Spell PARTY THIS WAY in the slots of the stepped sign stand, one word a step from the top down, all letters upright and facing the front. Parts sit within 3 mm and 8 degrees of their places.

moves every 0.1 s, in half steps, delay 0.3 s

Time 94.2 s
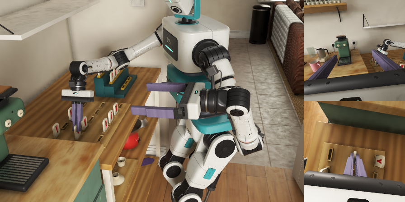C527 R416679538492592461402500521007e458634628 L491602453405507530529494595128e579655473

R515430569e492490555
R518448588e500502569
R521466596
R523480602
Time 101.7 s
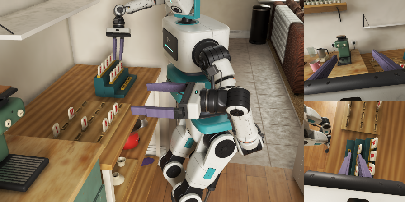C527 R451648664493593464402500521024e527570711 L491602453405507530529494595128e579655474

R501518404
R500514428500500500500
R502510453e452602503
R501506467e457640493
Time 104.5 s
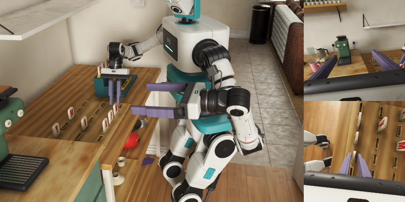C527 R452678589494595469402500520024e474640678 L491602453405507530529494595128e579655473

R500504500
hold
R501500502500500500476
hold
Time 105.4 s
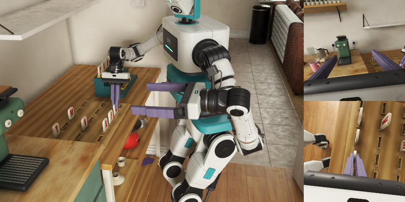C527 R452682589493595469402500520007e476642679 L491602453405507530529494595128e579655473

hold
R500482500
R500462503
R500456516
R503460537
R504468568
R505476594
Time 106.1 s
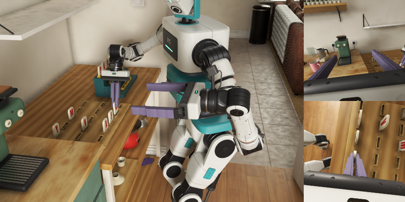C527 R452678589493595469402500520007e474641679 L491602453405507530529494595128e579655473

R506484607
R508490610502502499500
R508496610
R509496607
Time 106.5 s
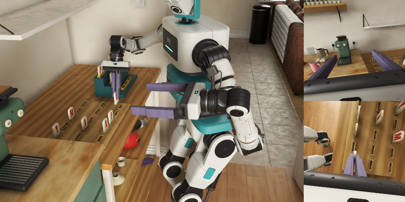C527 R453671603493595469402499520007e480633692 L491602453405507530529494595128e579655473

R506496598
R504496590
R503498591
R503500601
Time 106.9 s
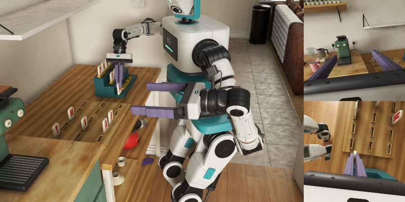C527 R455670627493595469402500521007e500608711 L491602453405507530529494595128e579655473

R503504604
R506516588
R504522563
R502522533
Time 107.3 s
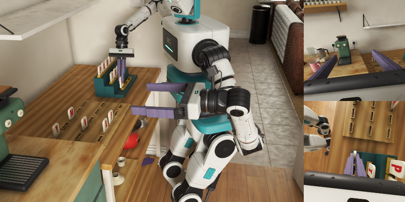C527 R456669647493595469402500521007e514577712 L491602453405507530529494595128e579655473

R502516509
hold
R500502500
hold
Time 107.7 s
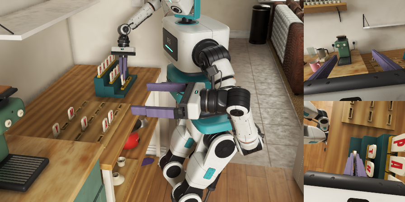C527 R457673662493595469402500521007e520572712 L491602453405507530529494595128e579655473

hold
R500502500
R499506498
R497510500497498500500
R498510501
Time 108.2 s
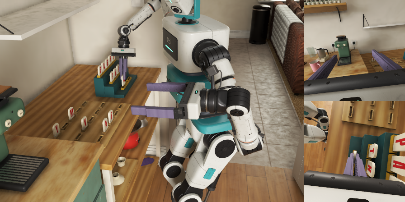C527 R457674662493595470402500521007e519572712 L491602453405507530529494595128e579655473

R500510500500500500500
R500512500
R500512500
R500512500
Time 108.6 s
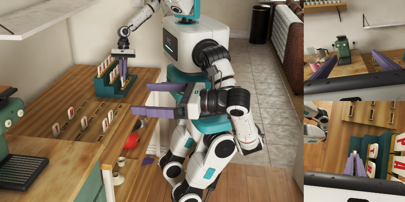C527 R457676662494595468402500520007e519573712 L491602453405507530529494595128e579655473

R500510500
R500510500
hold
hold
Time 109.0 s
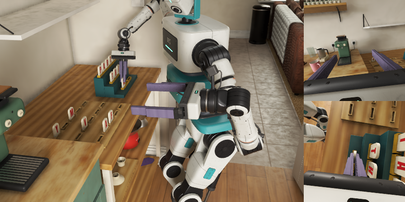C527 R457679662494595469402500520007e517575712 L491602453405507530529494595128e579655473

R500500500
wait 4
R500500500500500500517
hold
hold
hold
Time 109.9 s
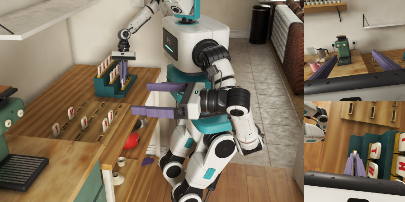C527 R457679662494595469402500520007e517575712 L491602453405507530529494595128e579655473

hold
hold
hold
hold
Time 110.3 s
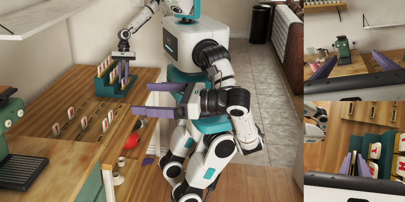C527 R457679662494595469402500520024e517575712 L491602453405507530529494595128e579655473

hold
hold
Re508514506
Re511526509
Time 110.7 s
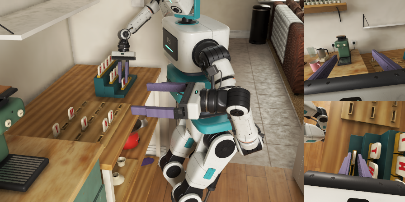C527 R457679662494595469402500520024e517575712 L491602453405507530529494595128e579655473

Re511526509
Re508524506
R500498500e511522506
R500484500
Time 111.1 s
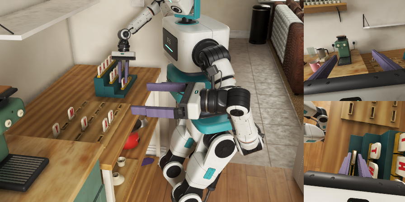C527 R456679662493595469402500520024e518578713 L491602453405507530529494595128e579655473

R500462500
R500434497
R498414489
R498418470
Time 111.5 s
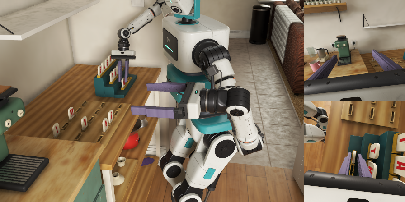C527 R456677662493595469402500520024e521581715 L491602453405507530529494595128e579655473

R495432449
R492456422
R489478403
R489496393497500500500
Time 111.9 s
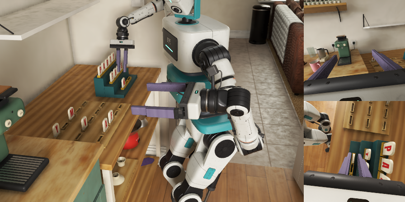C527 R456660657493595469402500521024e525578714 L491602453405507530529494595128e579655473

R487506391
R487512391e385624466
R487514389497500500500e386614443
R487512389
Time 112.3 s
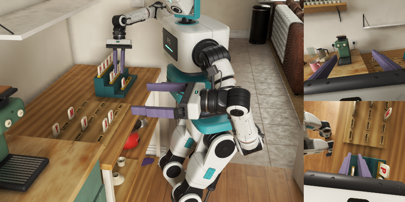C527 R454656636493595469402500520024e510591715 L491602453405507530529494595128e579655473

R489514390497500500500
R489514390497500503500
R489514390
R489512390
